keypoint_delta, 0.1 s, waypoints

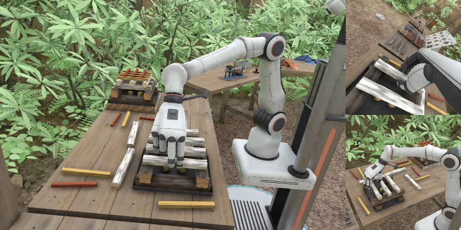R 39 491 690, 1 100 0, -6 0 -100, 24, tips 22 43 176, 34 89 178, 10 88 178, -14 60 80, -31 60 72. Base. Camera 600, 3 42 91, 100 -6 0

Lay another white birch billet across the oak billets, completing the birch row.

R500479502501500506500500495t500497500i500504500m500504500r499500500l501500500 B500500500
